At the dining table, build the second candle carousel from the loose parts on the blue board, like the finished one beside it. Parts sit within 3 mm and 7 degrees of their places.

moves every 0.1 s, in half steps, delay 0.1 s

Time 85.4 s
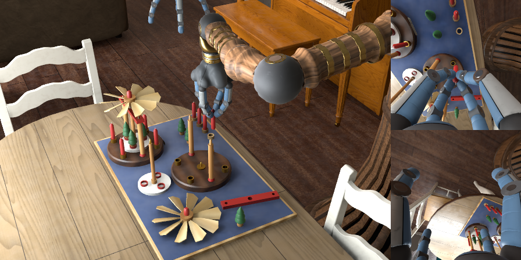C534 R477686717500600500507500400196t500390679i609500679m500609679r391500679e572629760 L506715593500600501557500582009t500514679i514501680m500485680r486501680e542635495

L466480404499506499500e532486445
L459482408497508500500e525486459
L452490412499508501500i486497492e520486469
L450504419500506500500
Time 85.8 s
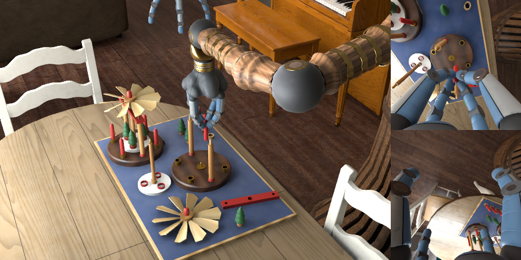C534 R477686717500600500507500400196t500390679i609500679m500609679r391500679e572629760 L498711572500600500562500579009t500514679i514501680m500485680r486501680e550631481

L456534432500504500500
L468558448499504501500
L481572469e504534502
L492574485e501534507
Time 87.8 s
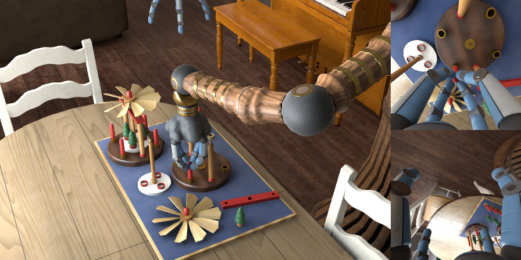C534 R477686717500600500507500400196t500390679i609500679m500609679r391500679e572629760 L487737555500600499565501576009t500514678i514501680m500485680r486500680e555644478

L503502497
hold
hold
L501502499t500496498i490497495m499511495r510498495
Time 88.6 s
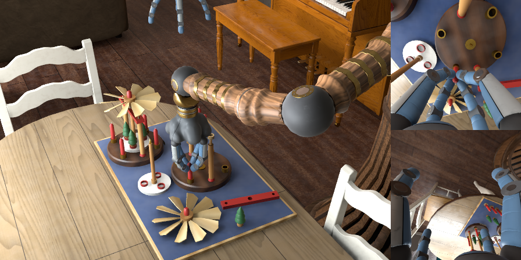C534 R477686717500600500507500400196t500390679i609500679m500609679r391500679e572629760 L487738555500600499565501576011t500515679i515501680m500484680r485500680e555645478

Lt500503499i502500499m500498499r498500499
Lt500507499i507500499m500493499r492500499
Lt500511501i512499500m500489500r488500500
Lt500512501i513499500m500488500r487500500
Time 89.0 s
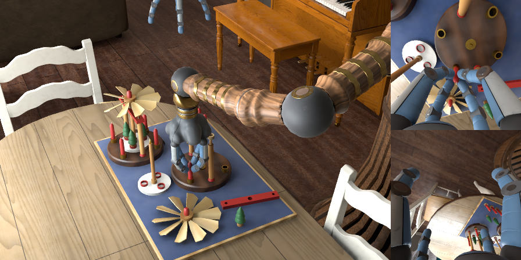C534 R477686717500600500507500400196t500390679i609500679m500609679r391500679e572629760 L487738555500600499565501576020t500520678i519501679m500480679r481500679e555645478

Lt500508501i509499500
Li504500500m500496500r496500500
hold
L501494499
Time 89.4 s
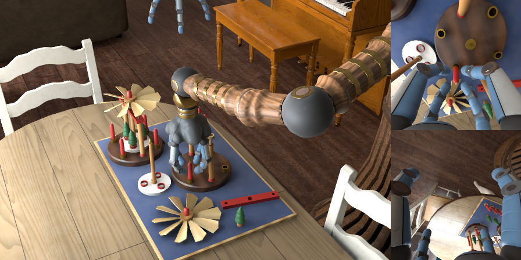C534 R477686717500600500507500400196t500390679i609500679m500609679r391500679e572629760 L487738555500600499565501576040t500530679i530500679m500470679r470500679e555645478

L501478499e494484502
L503456500e493476501
L503430503500502500500e493466498
L505412509500506500500e489456502
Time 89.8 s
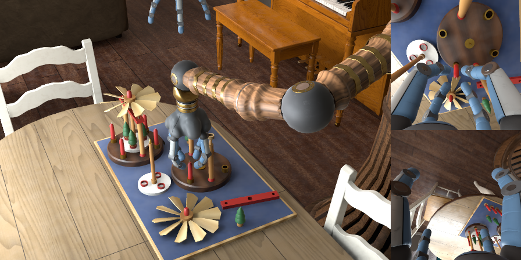C534 R477686717500600500507500400196t500390679i609500679m500609679r391500679e572629760 L487731555499600499565501576040t500530679i530500679m500470679r470500679e555642478

L506402522500512500500e482450510
L509404540501518499500e476452521
L512420562501524499500e468460536
L514438576500532500500e465468545
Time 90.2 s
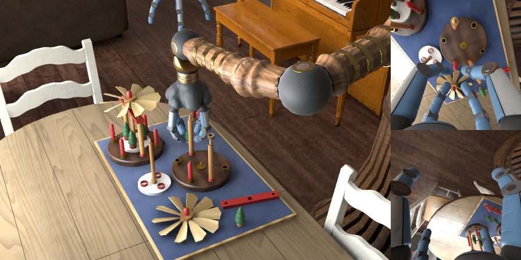C534 R477686717500600500507500400196t500390679i609500679m500609679r391500679e572629760 L488711562499600500573501568040t500530679i530500679m500470679r470500679e552631478

L515464583500536500500e461482556
L516484585499536499500e462496560
L516498585500536500500e463506564
L516510585501538499500e466510564
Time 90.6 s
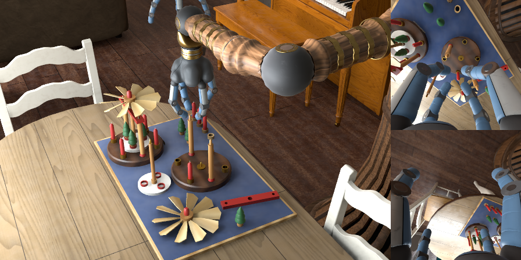C534 R477686717500600500507500400196t500390679i609500679m500609679r391500679e572629760 L491704581500600499589501546040t500530679i530500679m500470679r470500679e544626489

L516518585501538499500e469512565
L516522585501536501500e470516569
L516526585501536501500e471516573
L516532585500536500500
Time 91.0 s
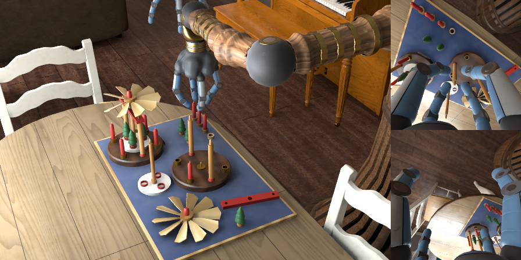C534 R477686717500600500507500400196t500390679i609500679m500609679r391500679e572629760 L494709600500600500598500519040t500530679i530500679m500470679r470500679e538628503

L516536585500536500500
L516540585501538501500
L516548585503536500500e485528580
L515558577503534500500e490530576
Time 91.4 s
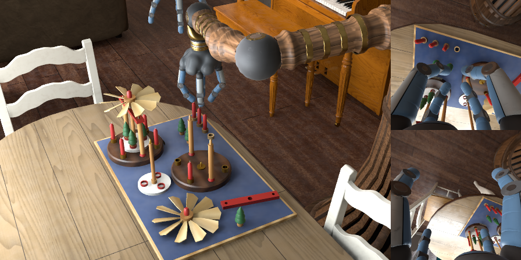C534 R477686717500600500507500400196t500390679i609500679m500609679r391500679e572629760 L497718619500600499600500491040t500530679i530500679m500470679r470500679e533633520

L512568559501526501500e496538562
L510572539501518501500e501542544
L505556517
L503536503501502501500
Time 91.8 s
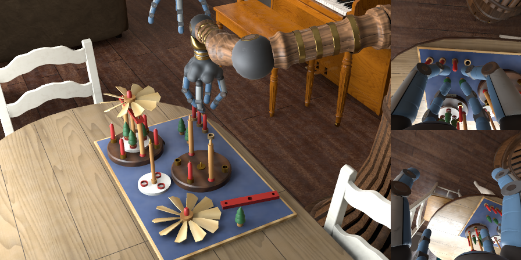C534 R477686717500600500507500400196t500390679i609500679m500609679r391500679e572629760 L499733632501600500596499473040t500530679i530500679m500470679r470500679e532640534

L503516497
hold
hold
L501500499t500499500i499500500m500501500r501500500
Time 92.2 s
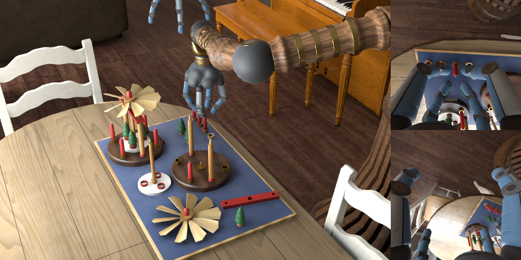C534 R477686717500600500507500400196t500390679i609500679m500609679r391500679e572629760 L499736632500600500596500473040t500530679i530500679m500470679r470500679e532643535

L500514497t500495500i495500500m500506500r506500500
L500528497
L502532496t500495500i495500500m500506500r506500500
L503528497t500495500i495500500m500506500r506500500e502512509
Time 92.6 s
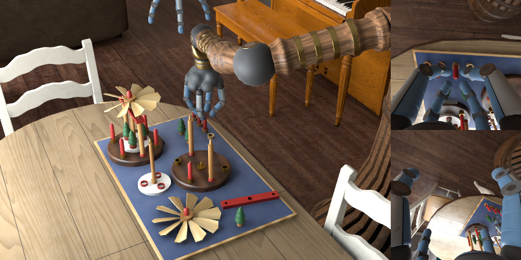C534 R477686717500600500507500400196t500390679i609500679m500609679r391500679e572629760 L499740632500600500596500473031t500526679i526500679m500475679r475500679e532645535

L501516499t500495500i495500500m500506500r506500500
L501502499t500495500i494500500m500506500r506500500
Lt500494499i494500499m500507499r507500499
Lt500495499i494500499m500507499r507500499
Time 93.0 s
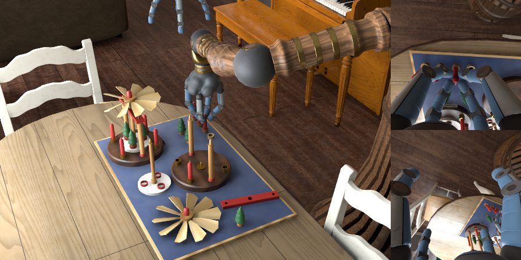C534 R477686717500600500507500400196t500390679i609500679m500609679r391500679e572629760 L499743631500600500596500473018t500520679i520500679m500481680r481500680e533646536

Lt500495500i495500500m500506500r506500500
Lt500496501i496500501m500506500r505500500
Lt500499499i498500499m500503498r503500498
Lt500497497i494500496m500508495r507500495
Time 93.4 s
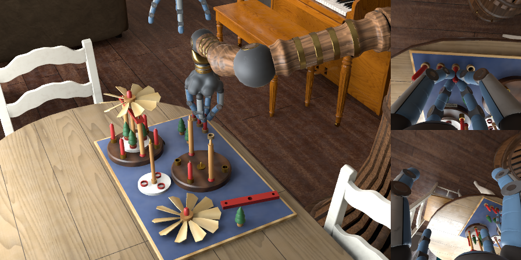C534 R477686717500600500507500400196t500390679i609500679m500609679r391500679e572629760 L499743631500600500596500473010t500515680i516500680m500486681r486500680e533646536

Lt500493495i489500493m500512492r512500492
Li489500493r512499493
L501494499t500493496
L501480499
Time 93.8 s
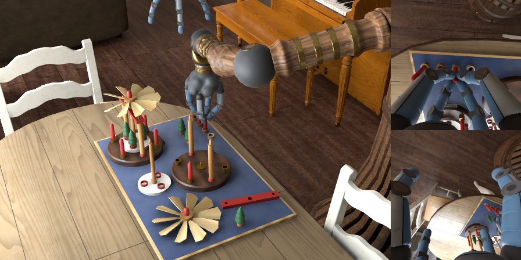C534 R477686717500600500507500400196t500390679i609500679m500609679r391500679e572629760 L499743631500600500596500473008t500515678i515500678m500487679r487501679e533646536

L503460497
L507442486
L509432471500498500500e496462469
L515438441500494500500
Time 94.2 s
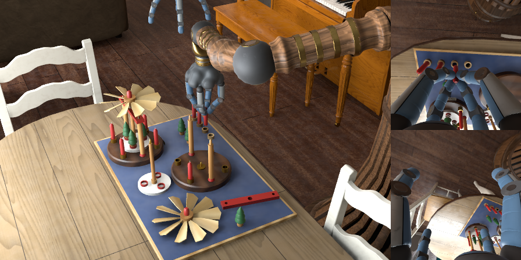C534 R477686717500600500507500400196t500390679i609500679m500609679r391500679e572629760 L500734630500600500596500473008t500515678i515500678m500487679r487501679e532643533

L521450418500492500500
L525464401500492500500e518482409
L525472395500492497500e524482407
L526480394500492497500e531490406
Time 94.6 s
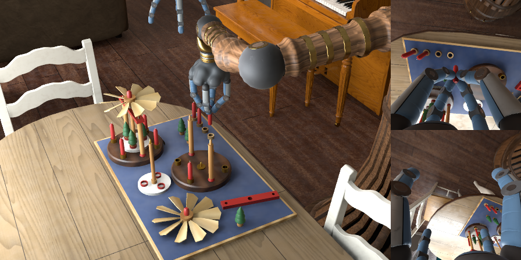C534 R477686717500600500507500400196t500390679i609500679m500609679r391500679e572629760 L504724611499600500598501479008t500515678i515500678m500487679r487501679e534636515

L528486395499492499500e535492410
L528488395499492499500e540488412
L526492394499492499500e547494411
L526500394499492499500e551498415
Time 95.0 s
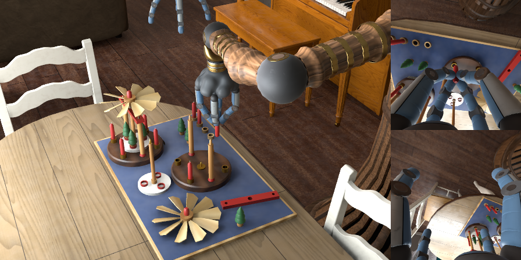C534 R477686717500600500507500400196t500390679i609500679m500609679r391500679e572629760 L509721589499600501599501484008t500515678i515500678m500487679r487501679e543633494

L526512400499492499500e550500427
L519530422499494499500e542510445
L513544448499496499500e529522466
L507544475e513526488
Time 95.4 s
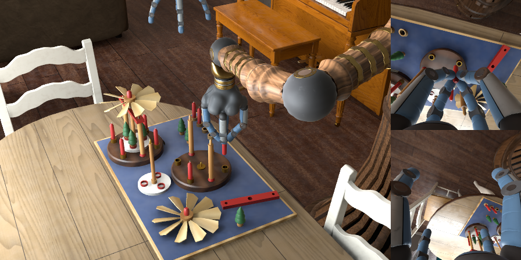C534 R477686717500600500507500400196t500390679i609500679m500609679r391500679e572629760 L514726570500600500599500489008t500515678i515500678m500487679r487501679e554633476

L503534492e503520500
L501518499e498512504
Le497506505
L503498497
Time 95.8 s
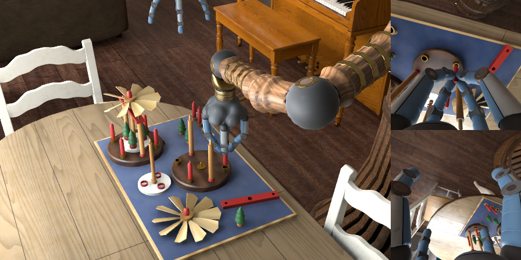C534 R477686717500600500507500400196t500390679i609500679m500609679r391500679e572629760 L514732568500600500599500490008t500515678i515500678m500487679r487501679e556638475

hold
hold
L500504497
L499510496
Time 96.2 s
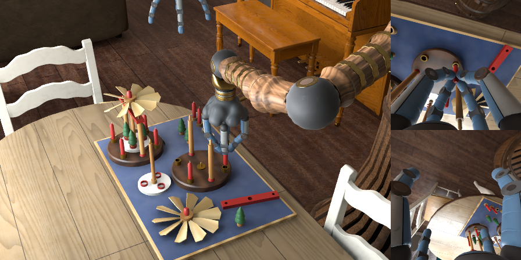C534 R477686717500600500507500400196t500390679i609500679m500609679r391500679e572629760 L514732568500600500599500490008t500515678i515500678m500487679r487501679e556638475

L500512497
L501512499
L501514499
L501514499
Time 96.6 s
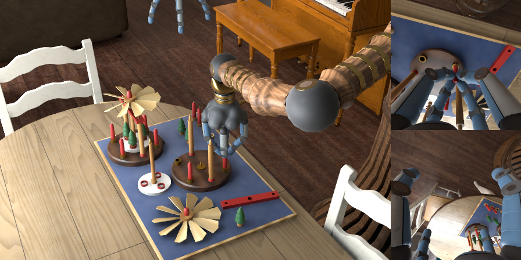C534 R477686717500600500507500400196t500390679i609500679m500609679r391500679e572629760 L514735567500600500599500490008t500515678i515500678m500487679r487501679e556639475

L501516499
L503514497e498506504
L503508497e497498503
Le497498503
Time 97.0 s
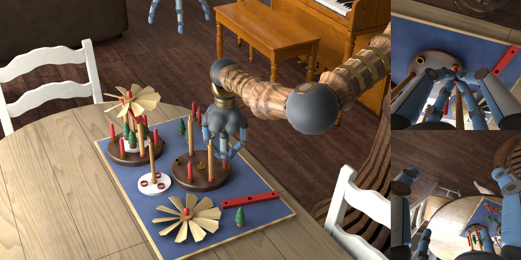C534 R477686717500600500507500400196t500390679i609500679m500609679r391500679e572629760 L514738567500600500599500490008t500515678i515500678m500487679r487501679e556641476

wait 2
Lt500496498i494500497m500507496r507500496
Lt500499499i498500499m500502499r502500499
Lt500501500i501500500m500499500r499500500
Lt500501500i501500500m500499500r499500500
Lt500502500i502500500m500498500r498500500
Lt500502500i502500500m500498500r498500500
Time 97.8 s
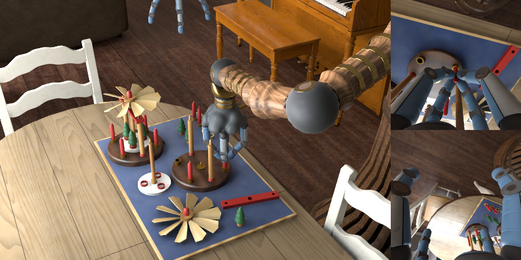C534 R477686717500600500507500400196t500390679i609500679m500609679r391500679e572629760 L514738567500600500599500490012t500517678i517500678m500485679r485501679e556641476

Lt500506500i506500500m500492500r492500500
Lt500511500i511500500m500487500r487500500
Lt500510500i511500500m500487500r487499500
hold
Li504500501
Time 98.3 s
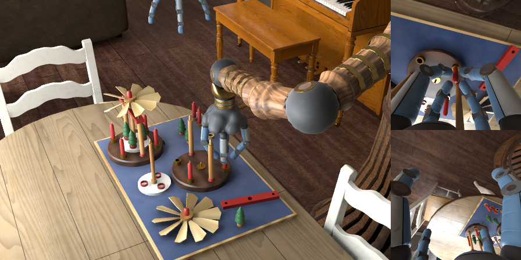C534 R477686717500600500507500400196t500390679i609500679m500609679r391500679e572629760 L514738567500600500599500490033t500527678i526500678m500475679r474501679e556641476

hold
L501496499
L501482499
L503462500
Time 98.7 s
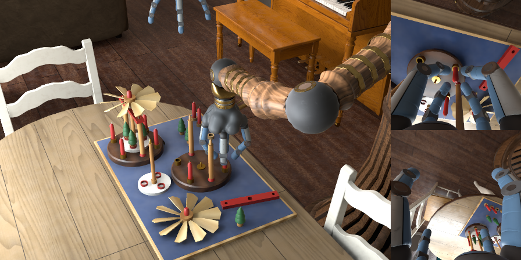C534 R477686717500600500507500400196t500390679i609500679m500609679r391500679e572629760 L514738567500600500599500490039t500529678i530500679m500470679r470500679e556641476

L504436502
L502414506e492454499
L503404513e489446502
L504402526500502500500e482448513
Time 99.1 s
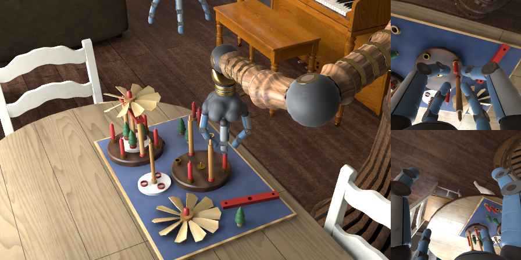C534 R477686717500600500507500400196t500390679i609500679m500609679r391500679e572629760 L514725568500600500599500490039t500529678i530500679m500470679r470500679e556634474

L504414544500504500500e473460529
L505432563501504499500e463470546
L505462581501506499500e453484565
L504490592499506499500e448502578
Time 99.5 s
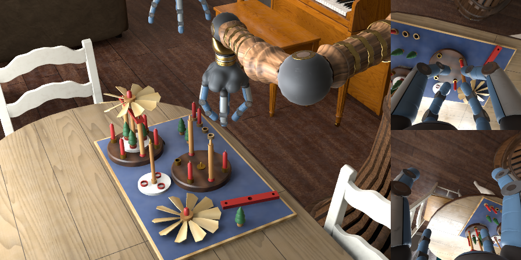C534 R477686717500600500507500400196t500390679i609500679m500609679r391500679e572629760 L514707577499600500599501488039t500529678i530500679m500470679r470500679e550624480

L501508598500506500500e449512588
L498518600500506500500e453522592
L488522598501506501500e457518597
L480524598501508501500
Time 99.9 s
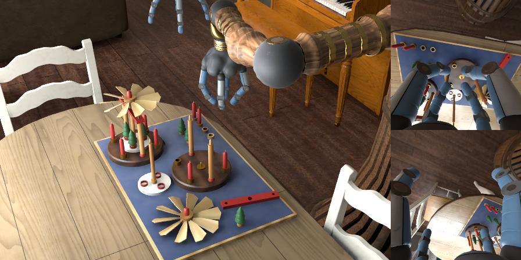C534 R477686717500600500507500400196t500390679i609500679m500609679r391500679e572629760 L514707599500600499599500483039t500529678i530500679m500470679r470500679e539625499

L469520594501508501500
L460520591501506501500e474520598
L454524586501506501500e480516595
L450530582501506501500e486522595
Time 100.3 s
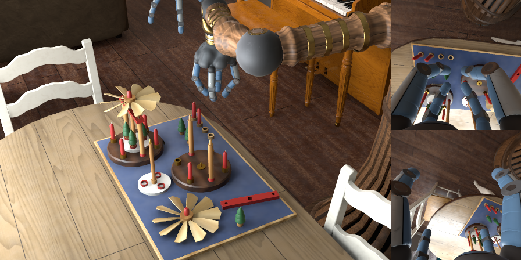C534 R477686717500600500507500400196t500390679i609500679m500609679r391500679e572629760 L507712621501600499598499478039t500529678i530500679m500470679r470500679e532629520

L451544575503506503500e492528587
L458558564503506503500e496536586
L469568543e502540565
L481572524
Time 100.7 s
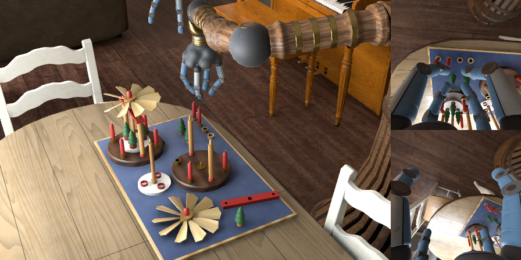C534 R477686717500600500507500400196t500390679i609500679m500609679r391500679e572629760 L497722638501600499596499474039t500529678i530500679m500470679r470500679e530634541

L492560509
L499538499
L500516494
hold
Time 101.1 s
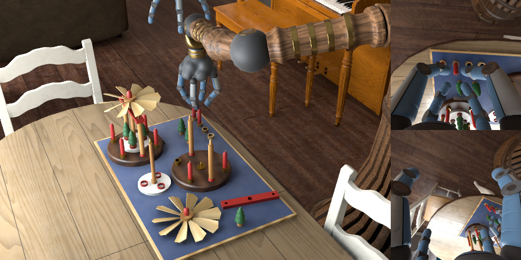C534 R477686717500600500507500400196t500390679i609500679m500609679r391500679e572629760 L494735642500600500596500473039t500529678i530500679m500470679r470500679e531642546

L503500497
hold
hold
hold
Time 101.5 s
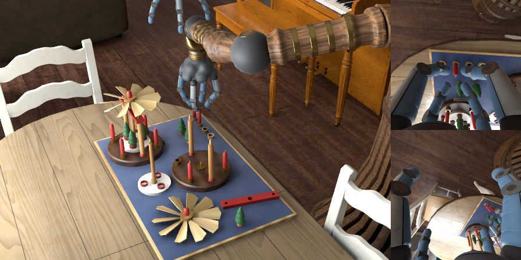C534 R477686717500600500507500400196t500390679i609500679m500609679r391500679e572629760 L494736642500600500596500473039t500529678i530500679m500470679r470500679e531642546

L501514499t500496501i495500500m500505500r505500500
L501530499
L503534497t500496500i495500500m500505500r505500500e503514513
L501526499t500494500i494500500m500506500r505500500e502508514
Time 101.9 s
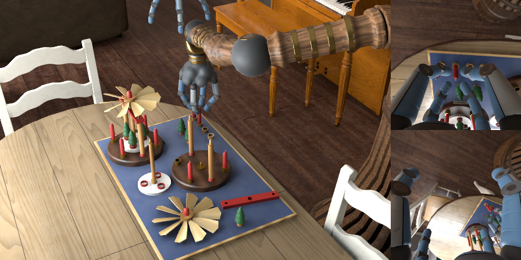C534 R477686717500600500507500400196t500390679i609500679m500609679r391500679e572629760 L494740642500600500596500473032t500526679i526500679m500474679r474500679e532645547

L501514499t500494500i495500500m500505500r505500500e502510511
Lt500495500i494500500m500506500r505500500
Lt500494500i494500500m500506500r506500500
Lt500494500i494500500m500506500r506500500
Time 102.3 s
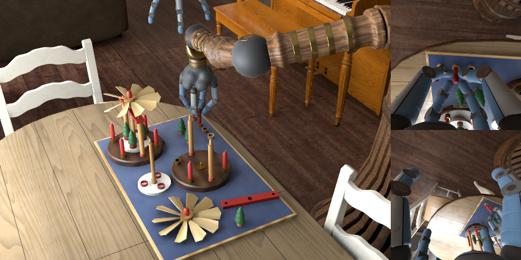C534 R477686717500600500507500400196t500390679i609500679m500609679r391500679e572629760 L494743642500600500596500473020t500519679i520500679m500480679r479500679e532646548

Lt500494500i494500500m500506500r506500500
Lt500494499i494500499m500506499r506500499
Lt500499499i493500499m500502499r506500499
Lt500497498i496500497m500505497r503500498
Lt500494497i492500495m500509495r507500496
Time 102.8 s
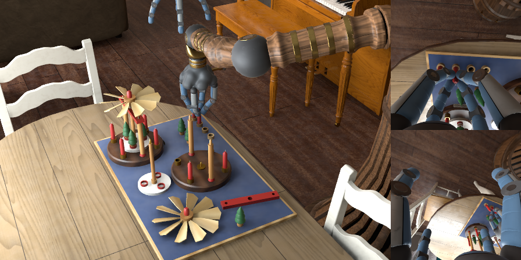C534 R477686717500600500507500400196t500390679i609500679m500609679r391500679e572629760 L494743642500600500596500473010t500514680i515500680m500484680r485500680e532646547

Lt500491495i488500492m500514493r512500493
L503496497t500490495i487500493m500514493r513500493
L503482497t500491495
L500462497
